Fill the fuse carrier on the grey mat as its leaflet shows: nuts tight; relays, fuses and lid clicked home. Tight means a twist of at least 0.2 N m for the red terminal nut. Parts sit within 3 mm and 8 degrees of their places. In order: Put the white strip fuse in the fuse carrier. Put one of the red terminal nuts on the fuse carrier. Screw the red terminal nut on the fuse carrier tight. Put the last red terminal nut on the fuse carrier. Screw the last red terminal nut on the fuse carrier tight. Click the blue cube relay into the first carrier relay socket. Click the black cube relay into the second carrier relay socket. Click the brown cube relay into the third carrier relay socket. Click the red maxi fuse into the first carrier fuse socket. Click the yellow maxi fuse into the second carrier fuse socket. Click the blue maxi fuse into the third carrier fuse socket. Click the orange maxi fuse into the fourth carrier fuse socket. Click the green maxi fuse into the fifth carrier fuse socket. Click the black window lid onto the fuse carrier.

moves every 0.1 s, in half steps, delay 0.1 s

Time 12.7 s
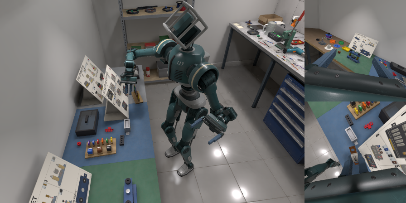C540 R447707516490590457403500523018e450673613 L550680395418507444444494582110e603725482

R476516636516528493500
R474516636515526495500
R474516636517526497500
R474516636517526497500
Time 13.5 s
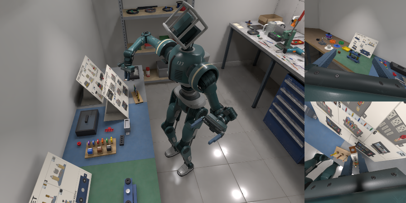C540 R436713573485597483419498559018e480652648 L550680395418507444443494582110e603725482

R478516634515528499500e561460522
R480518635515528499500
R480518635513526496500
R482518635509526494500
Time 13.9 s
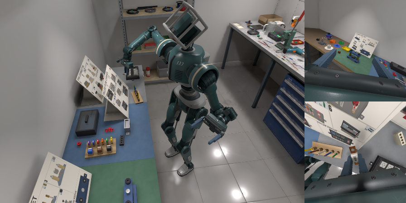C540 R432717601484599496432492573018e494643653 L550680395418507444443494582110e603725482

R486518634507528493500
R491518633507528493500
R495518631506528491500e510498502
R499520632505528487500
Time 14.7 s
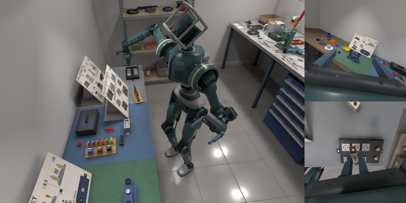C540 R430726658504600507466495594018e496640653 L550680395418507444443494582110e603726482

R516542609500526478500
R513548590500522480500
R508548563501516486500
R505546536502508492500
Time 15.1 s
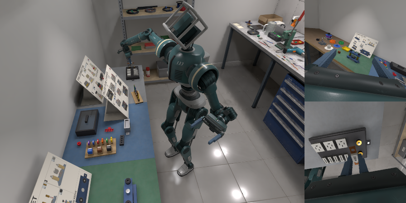C540 R433734681522598503484501599018e484651650 L550680395418507444444494582110e603726482

R503530517503502496500
hold
hold
hold
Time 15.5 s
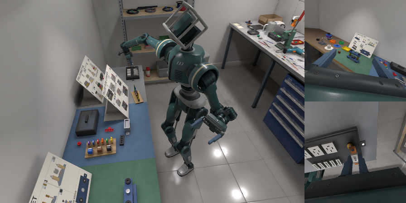C540 R434740686525597503488501599018e478658647 L550680395418507444443494582110e603726482

hold
R498504498
R501506494500502498500
R502508492
R502508492500500498500
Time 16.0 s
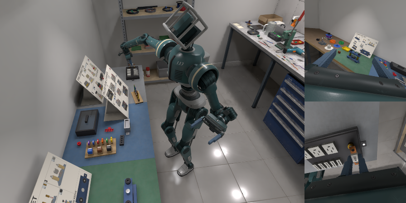C540 R434741685526596503489500599018e478658647 L550680395418507444443494582110e603726482

R501508494
R501508496
R501508496
R500510498
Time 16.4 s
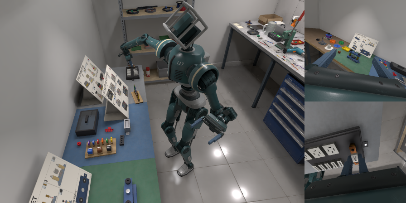C540 R434743684527596503488500599018e478659647 L550680395418507444443494582110e603726482

R500510500
R500510500
R500510500502500498500
R500510500
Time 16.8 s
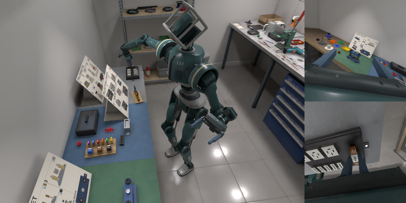C540 R434745684527596503488500599018e477660646 L550680395418507444443494582110e603726482

R498510500500500500500
R498510500
R500500500
hold
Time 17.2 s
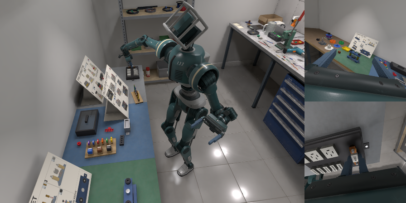C540 R434746684527596503488500599018e476661645 L550680395418507444443494582110e603725482

hold
hold
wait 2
R500500500500500500516
hold
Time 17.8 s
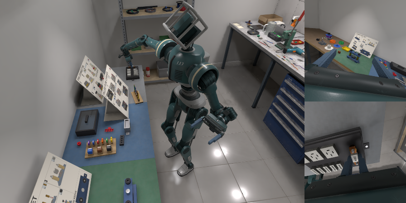C540 R434746684527596503488500599018e477660646 L550680395418507444443494582110e603726482

hold
hold
hold
hold
R500480500
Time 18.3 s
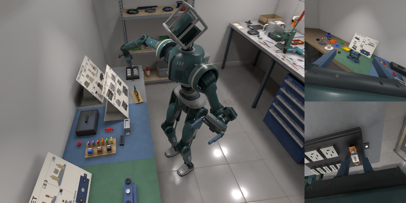C540 R434746684527596503488500599034e477660646 L550680395418507444443494582110e603726482

R500454500502500502512
R501430496506496513500
R502416492512492523500
R501410486518490532500
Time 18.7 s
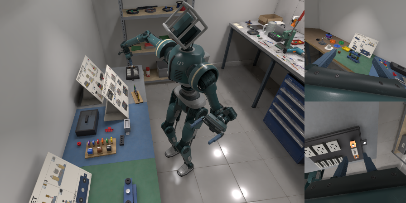C540 R434735683521598507486496599046e482653649 L550680395418507444443494582110e603726482

R500414478521486541500
R504410468521482541500e606412508
R510398459518482534500e602424497
R513390454514482525500
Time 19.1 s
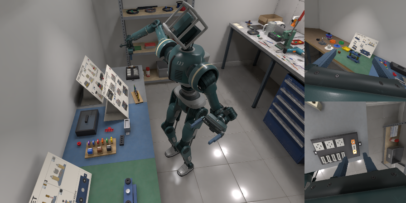C540 R435716678492597523480476595046e503633653 L550680395418507444443494582110e603725482

R515388452511482516500
R515392454508482510500
R516402458505486505500
R512424468505488505500
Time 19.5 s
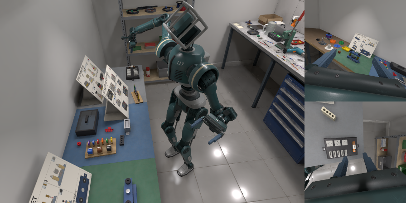C540 R438692668477593529471465589046e520620650 L550680395418507444443494582110e603725482

R506448479507490507500
R502472488505492507500
hold
R498500500500498500500
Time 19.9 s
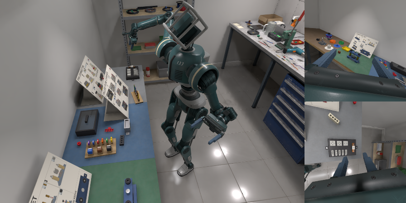C540 R439683664471591531468461586046e528616647 L550680395418507444443494582110e603725482

hold
R500500500
B500500502
B501500508
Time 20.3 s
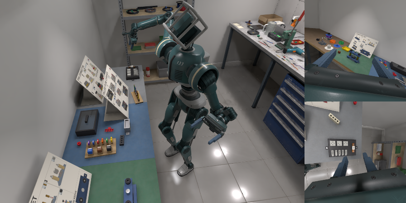C540 R439683664471591531467461586046e528616647 L550680395418507444443494582110e603725482

B503499516
B505498525
B506498534
B507497542
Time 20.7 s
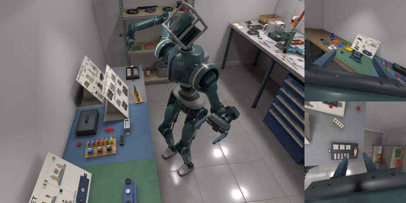C540 R430683657470591529462461584046e522616645 L556680395421507439439494579110e604725484

B508497549
B509497556
B510497563
B512496568
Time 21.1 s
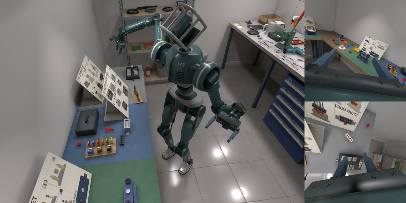C540 R410683637466591524450461577046e504616639 L574680396431507428428494569110e607725491

B513496573
B513496577
B513495581
B514495583
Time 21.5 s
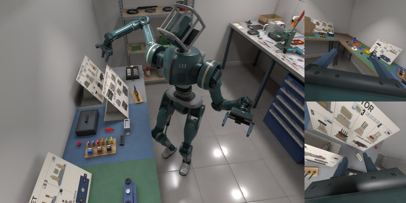C540 R386683601461591516434461565046e478616624 L598680402448507415415494552110e610725501

B514495585
B515496585
B515496585
B514496583
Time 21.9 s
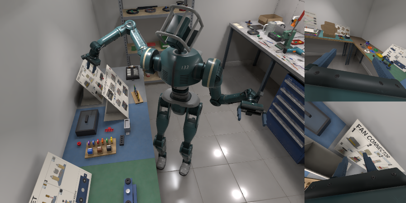C540 R368683555459591506420461546046e452616601 L624680415471507405404494529110e611725515

B513495581
B513496577
B513496573
B512496568
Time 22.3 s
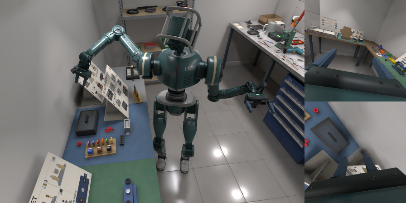C540 R363683510458591496412461526046e433616573 L644680433494507400400494506110e608725527

B510496563
B509497557
B508497550
B507498542
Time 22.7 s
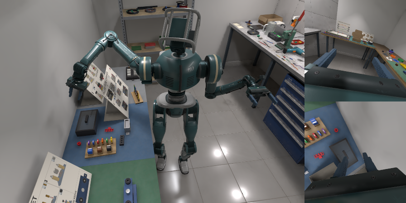C540 R366683475460591489409461510046e424616548 L657680450512507401401494487110e604725536

B506498534
B504498526
B503499517
B501500508
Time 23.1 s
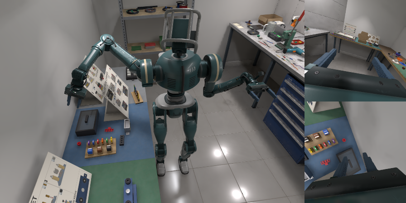C540 R371683457461591485408461501046e420616534 L662680460521507403403494478110e601725541

hold
hold
hold
hold
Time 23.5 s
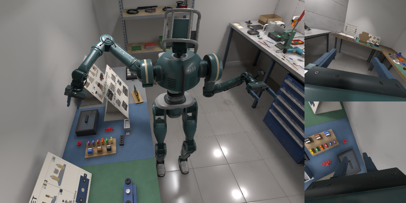C540 R371683456461591484408461501046e420616532 L662680460522507403403494477110e601725541

hold
hold
R497518496501498496500
R494538489505498493500
R488564480505498493500
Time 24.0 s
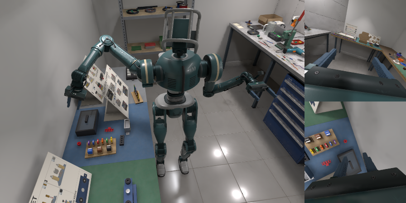C540 R371685455463592485407462500046e420616532 L662680460522507403403494477110e601725541

R483584475503496495500
R480600471503496493500
R478608470502496491500
R480610467504496489500
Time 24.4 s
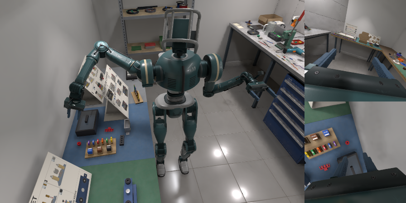C540 R367703450468594487406467497046e412622523 L662680460522507403403494478110e601725541

R480612467507494482500
R482612471513494471500
R487610474518494464500
R494602479516496466500
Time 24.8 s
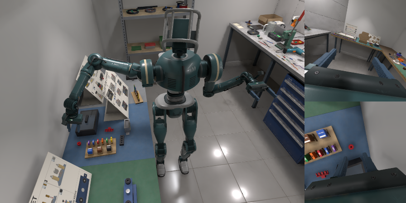C540 R363727443485599493402484491046e404635508 L662680460522507403403494478110e601725541

R497590486510498478500
R499566494506500489500
R498546500
R498524500500500500500
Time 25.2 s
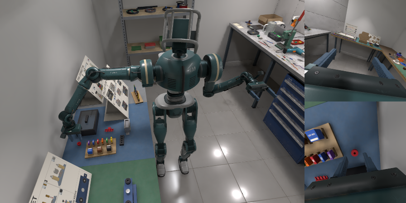C540 R363744441500600500401500489046e401650493 L662680460522507403403494478110e601725541

hold
hold
hold
hold
R500514500
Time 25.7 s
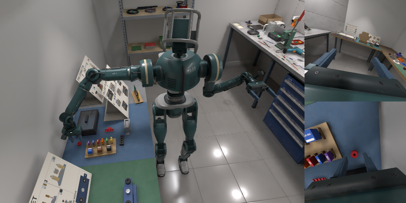C540 R363746441500600500401500489046e401652492 L662680460522507403403494477110e601725541

R502530502
R504538501
R504534499
R502520502
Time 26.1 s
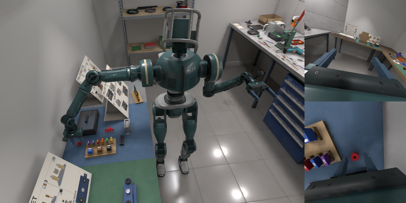C540 R363752441500600500401500489046e401654490 L662680460522507403403494477110e601725541

hold
R500500500
R500500500500500498473
hold
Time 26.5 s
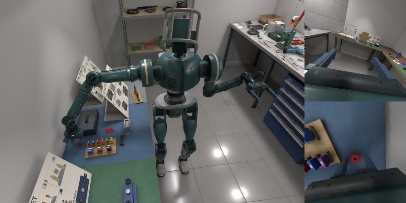C540 R363754441500600500401500489046e401655489 L662680460522507403403494477110e601725541

R500500500500500500500
hold
hold
hold
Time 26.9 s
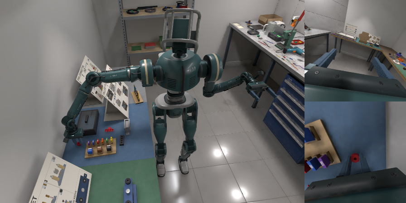C540 R363754441500600500401500489024e401655489 L662680460522507403403494477110e601725541

R500500500500500500494
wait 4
R500478500
R500456500498500502500
R503428504496500511500
R506410509491500520500e501440569
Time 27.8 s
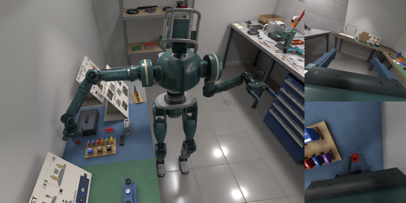C540 R363748441499600499401499489024e401652491 L662680460522507403403494477110e601725541

R507394517487500531500e512418585
R515390524482500536500e523412589
R521386527485500531500
R527386527490500522500
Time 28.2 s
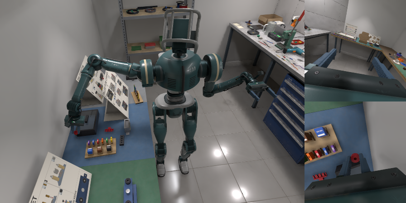C540 R365726445476596489404475490024e404636508 L662680460522507403403494477110e601725541

R528388529494500513500
R528392529498500509500
R526400528499500506500
R523414524499500504500e535472546
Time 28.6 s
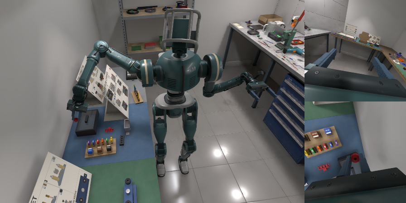C540 R371702451466593485407464492024e412621522 L662680460522507403403494477110e601725541

R515436517499500504500
R508458511497500507500
R503480506
hold
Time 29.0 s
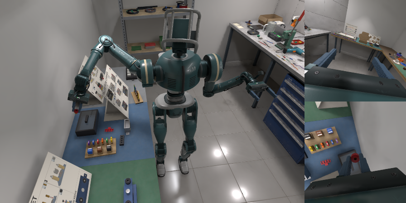C540 R374689454462591484409460492024e419616530 L662680460522507403403494477110e601725541

hold
hold
hold
B499500495
B496500486
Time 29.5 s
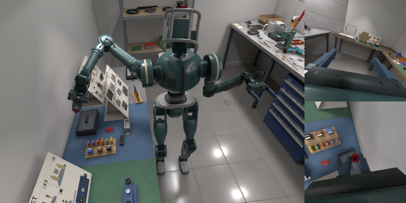C540 R374689454462591484409460492024e419616531 L662680460522507403403494477110e601725541

B493499475
B490499465
B488499455
B486500446
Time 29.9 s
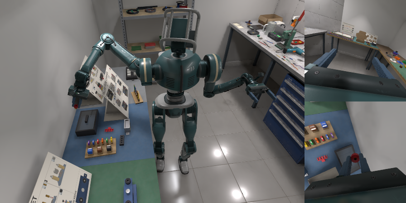C540 R370689467461591486408460498024e420616541 L658680455516507402401494484110e602725539

B484500439
B481499433
B480499427
B479499422
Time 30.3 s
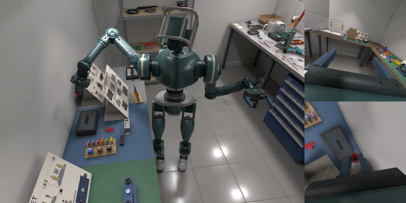C540 R363689503459591493409460514024e425616567 L644680441498507400400494501110e604725534

B478500419
R502498499501500502500 B478500418
B478500418
B478499418
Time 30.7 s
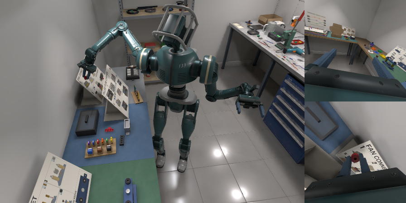C540 R364689553458591503415460535024e439616600 L623680426475507403403494525110e605725526

B478499421
B480499424
B481500430
B483500436
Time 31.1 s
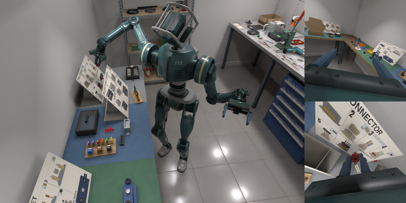C540 R376689601460591513426460554024e460616629 L598680417453507412412494546110e604725518

B485499443
B487499451
B489499461
B492500471
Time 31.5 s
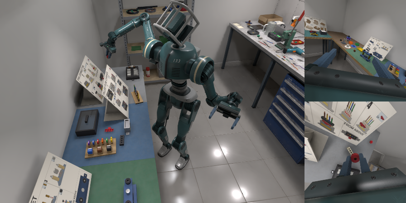C540 R392689633463591519436460566024e480616646 L579680414439507421421494561110e603725513

B495500481
B498500490
B502497491
B506492481
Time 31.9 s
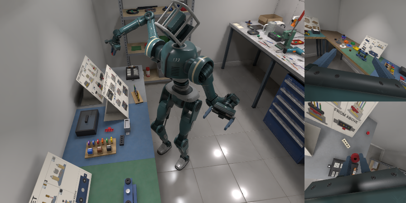C540 R399689644464591522441460570024e488616652 L572680414434507425425494566110e602725511

B511485464
B516479448
B520474437
B521471431
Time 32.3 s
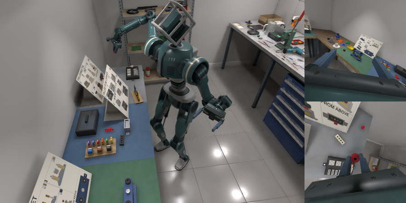C540 R402689659466591525447459575024e491615658 L552680413427507432432494573110e591725507

B521470429
B520471431
B519475438
B515480449
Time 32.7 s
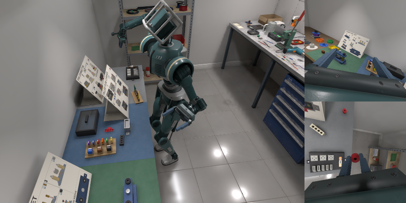C540 R412689689472591532464460584024e499616670 L509680418415507448448494585110e566725502

B511485463
B506492480
hold
hold
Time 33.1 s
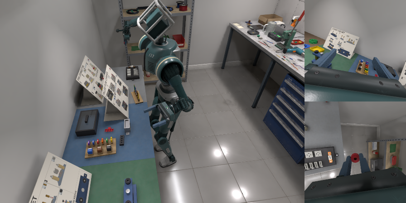C540 R420689706476591534474460588024e505616676 L485680425409507458458494591110e552725501

hold
hold
hold
hold
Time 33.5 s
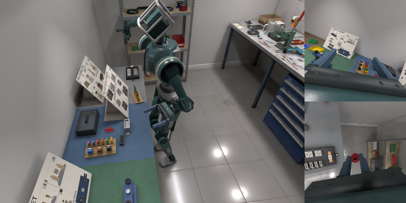C540 R421689705476591535474459588024e505615676 L486680424409507458458494591110e552725501

hold
R502508494498490494500
R504524486496480488500
R509552472498472484500
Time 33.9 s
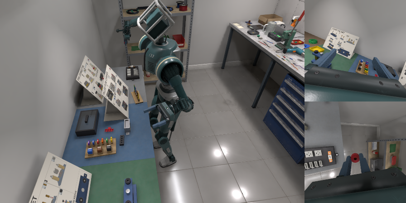C540 R421690705476591534471460587024e504616676 L486680424409507458458494591110e552725501

R513580456498466482500
R515600446497458478500
R517606442493450476500
R517602440483448474500
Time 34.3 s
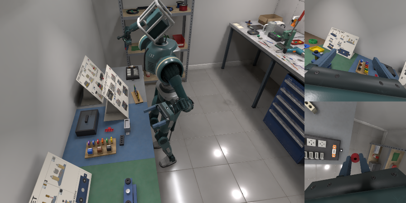C540 R423705696482595527445468577024e500618679 L486680424409507458458494591110e552725501

R519594444477452471500
R515590456475462473500
R513586466478472479500
R506570480486484488500
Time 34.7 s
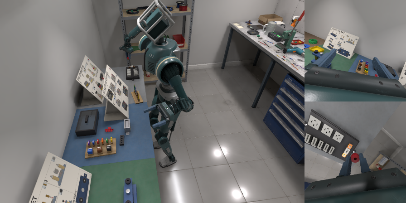C540 R427725685495600507418491557024e490626684 L486680424409507458458494591110e552725501

R502550492494492494500e474528509
R502524498498498498500e492518506
R500506500
hold
